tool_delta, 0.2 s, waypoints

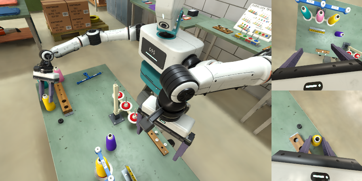R -493 684 585, -9 86 -50, -98 0 18, 44. L 98 451 221, 0 100 0, -79 0 61, 128. Base. Camera 1499, 4 70 71, 100 -6 0

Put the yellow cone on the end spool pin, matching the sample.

R502499496500500500490 L500500500 B500500500
